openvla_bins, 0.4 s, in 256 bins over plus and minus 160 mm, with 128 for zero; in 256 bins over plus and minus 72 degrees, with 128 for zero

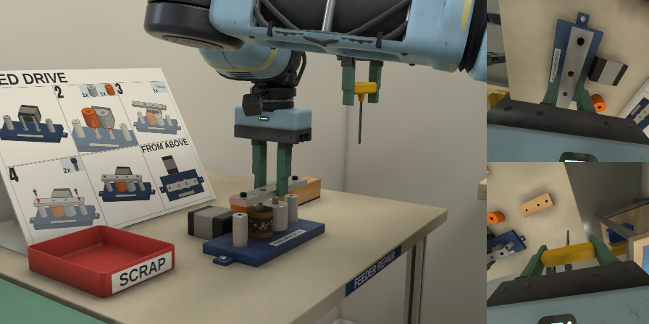R 233 -127 1103, -1 98 18, 70 -13 71, 79. L 43 37 862, -1 98 19, -81 -12 57, 29. Base. Camera 289, 0 -98 -19

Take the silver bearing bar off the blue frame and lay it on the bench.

128 128 128 128 128 128 161 174 136 96 128 128 128 0 128 128 128
